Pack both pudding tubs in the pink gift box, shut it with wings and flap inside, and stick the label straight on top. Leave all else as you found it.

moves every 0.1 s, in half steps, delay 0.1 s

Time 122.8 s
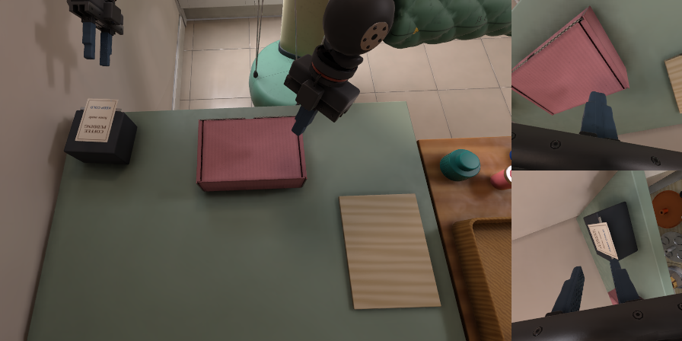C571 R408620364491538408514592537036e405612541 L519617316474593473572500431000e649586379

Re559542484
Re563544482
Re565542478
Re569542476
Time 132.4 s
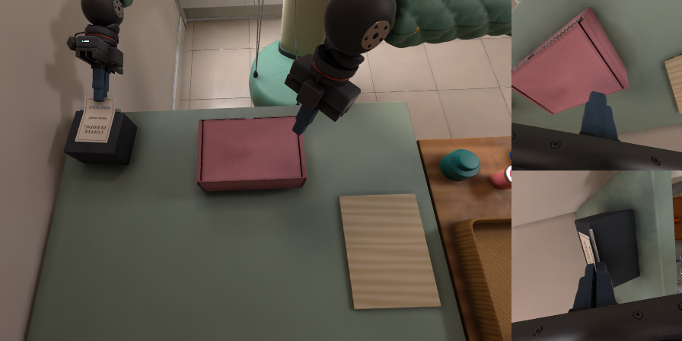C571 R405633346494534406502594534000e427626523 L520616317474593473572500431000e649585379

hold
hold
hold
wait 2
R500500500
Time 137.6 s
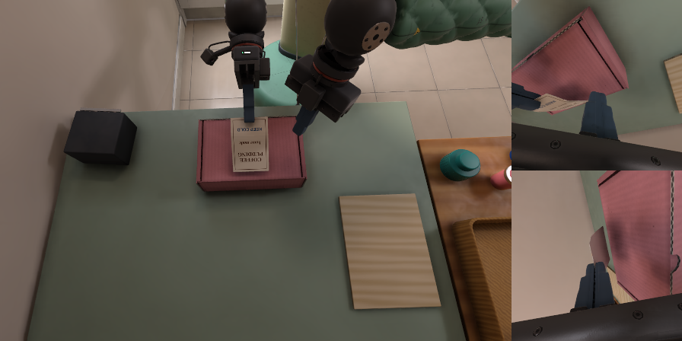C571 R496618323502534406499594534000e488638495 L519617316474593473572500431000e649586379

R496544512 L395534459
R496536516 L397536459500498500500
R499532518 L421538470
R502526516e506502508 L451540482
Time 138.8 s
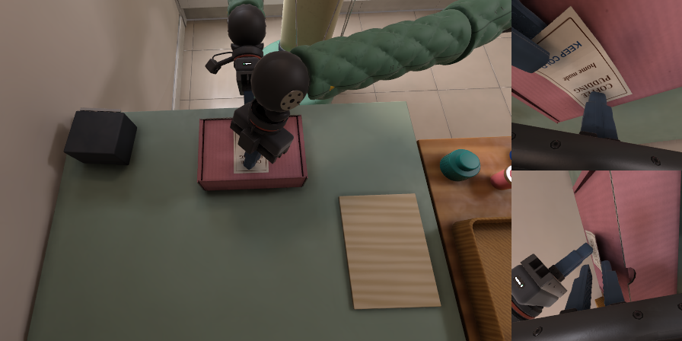C571 R495630326502534406499594534015e488640502 L495634305474593473573500431000e622593376

hold
R498496506 L498510502
R497490528 L498496502
R498484552500500500540 L498482508
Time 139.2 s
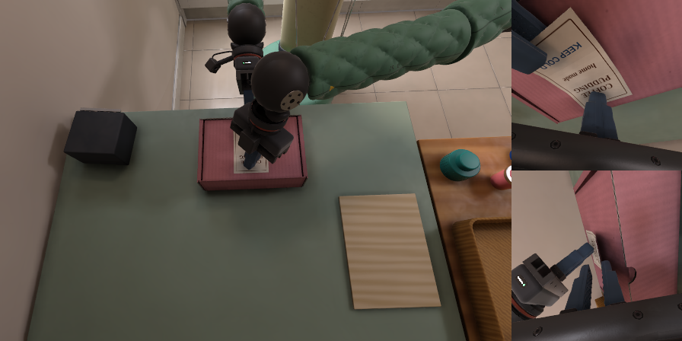C571 R495629327502534406499594534015e488640502 L495634305474593473573500431000e621593376

R498478570500500500540 L497478536
R498472580500500500539e496506558 L498484564e512506508
R497470588e498504562 L498510558
R499470586e496502560 L499526526
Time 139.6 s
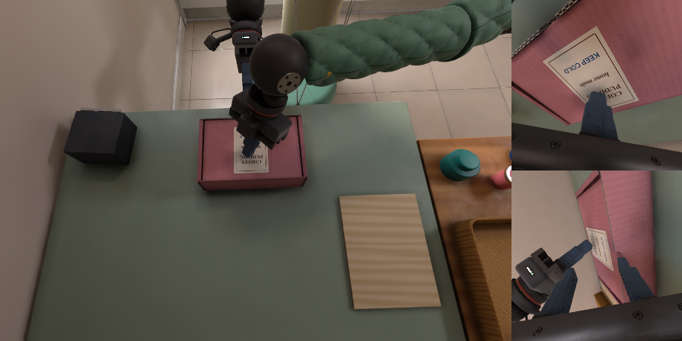C571 R495625342502534406499594534060e488641513 L494632313474593473573500431000e624594377

R497474582e492502560 L498526508
R496476574e494502556 L498510502
R495486546e495500532 L498494502
R497494518e496500508 L498480508
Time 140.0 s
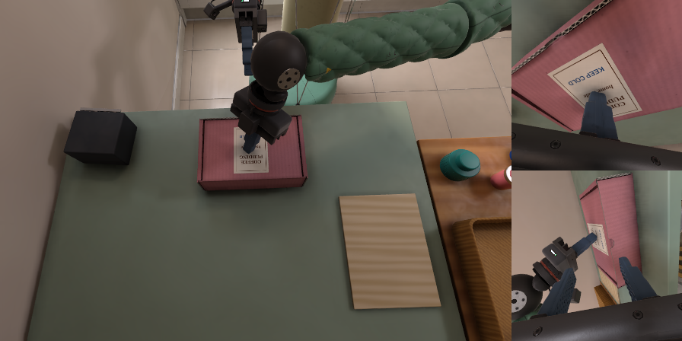C571 R495620358502534406499594534060e487642528 L494635315474593472573500431000e624595378

Re498500492 L497476534
L498486562
L500512556
L499528530
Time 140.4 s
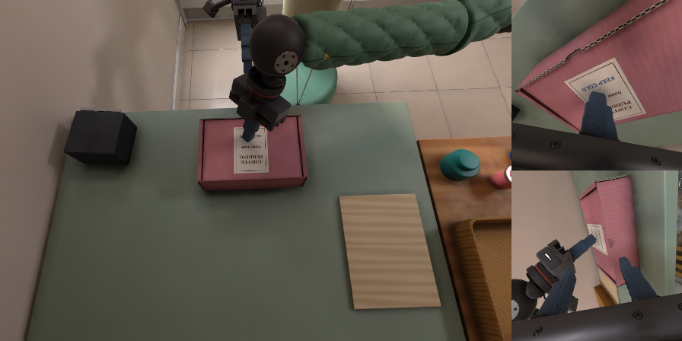C571 R494620359502534406499594534060e487642530 L494633323474593473573500431000e626596379

L498524508
L498506502
L502480502
L510450502500500500540
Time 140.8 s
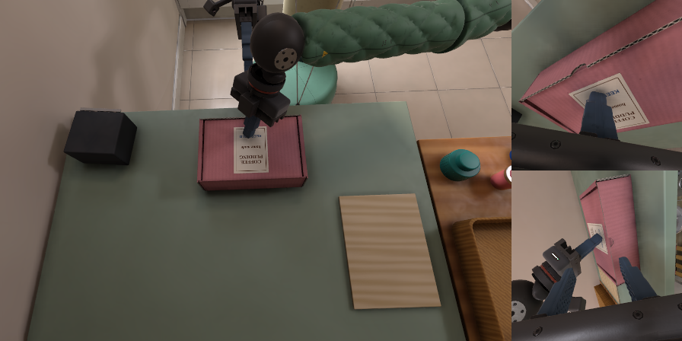C571 R495620359502534406499594534060e487642530 L494635324474593473573500431000e626597381

L530432499500500500500
L552432500
L568438500
L574442498
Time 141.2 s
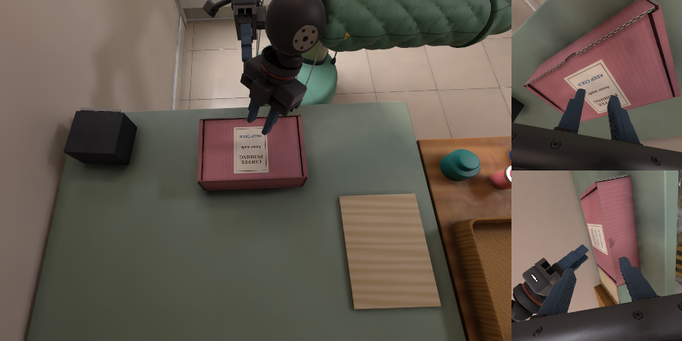C571 R494620359502534406499594534060e487642530 L502622324474593473573500431039e632594379

L574446498
L566452498e558466498
L542468499e536476497
hold
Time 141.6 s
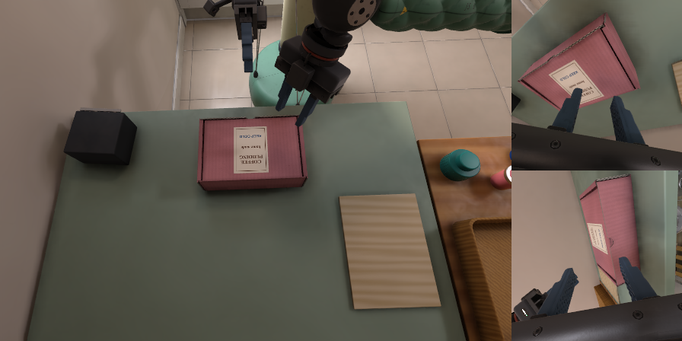C571 R495620359502534406499594534060e487642530 L517612323474593473573500431040e646587379

hold
hold
hold
hold
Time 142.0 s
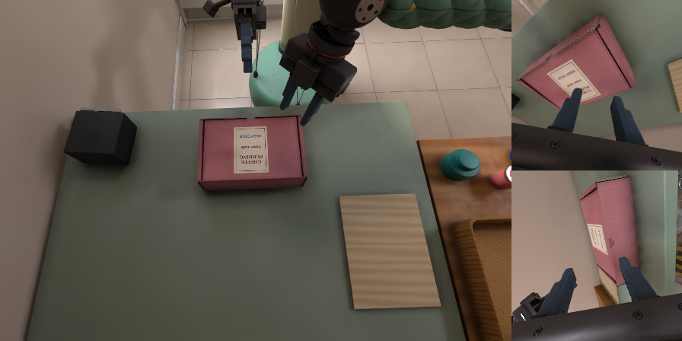C571 R494620359502534406499594534060e487642530 L517612323474593473573500431040e648586379

hold
hold
hold
hold
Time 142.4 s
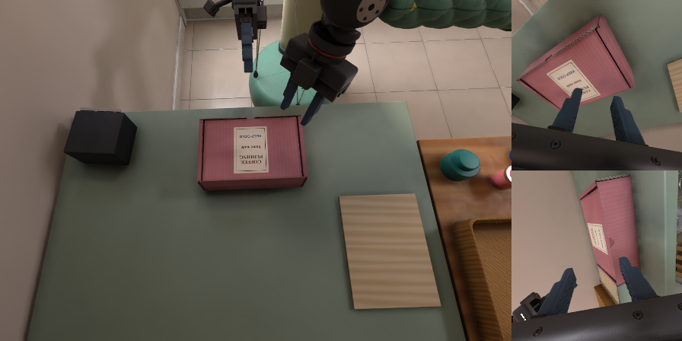C571 R495620359502534406499594534060e487642530 L518612323474593473573500431040e648586379

hold
hold
hold
hold
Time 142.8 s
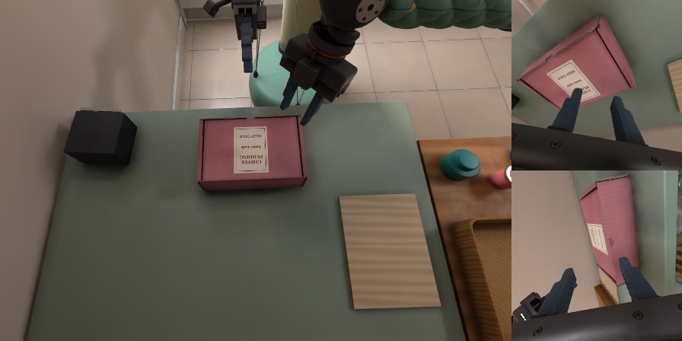C571 R494620359502534406499594534060e487642530 L518612323474593473573500431040e648586379

hold
hold
hold
hold
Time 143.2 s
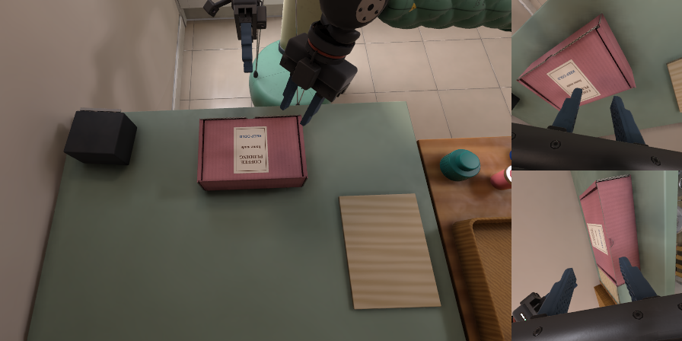C571 R494620359502534406499594534060e487642530 L518612323474593473573500431040e648586379

done
